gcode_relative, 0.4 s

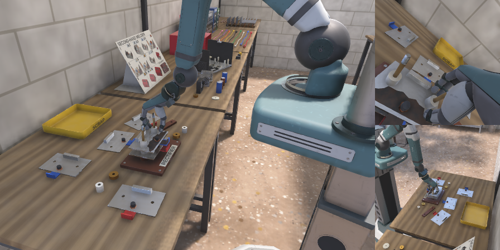R 515 83 90, -1 0 -100, 99 14 -1, 35, tips 14 22 124, 24 72 125, 7 72 125. Base. Camera -27 687 552, 48 -73 -49, -83 -56 2

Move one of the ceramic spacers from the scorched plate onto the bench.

G91 G1 X0.0 Y0.0 Z0.0 A0.0 B0.0 C0.0 S26.3
M100 (thumb) 0.8 4.8 -0.1
M100 (index) 0.0 -3.9 0.0
M100 (middle) 0.0 -5.1 0.0
